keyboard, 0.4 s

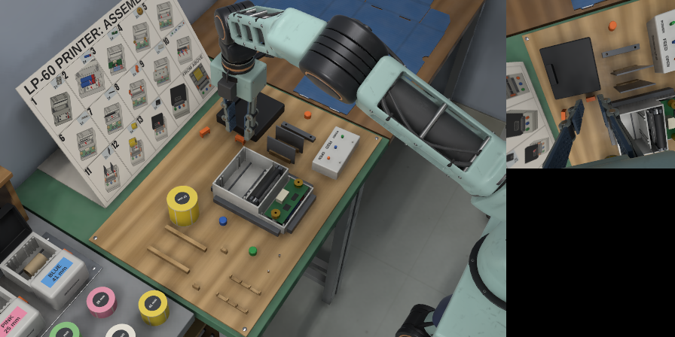R -27 1040 913, 0 100 0, 84 0 -54, 34. Base. Camera 1093, 0 79 61, 100 0 0

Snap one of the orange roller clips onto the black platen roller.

> f7
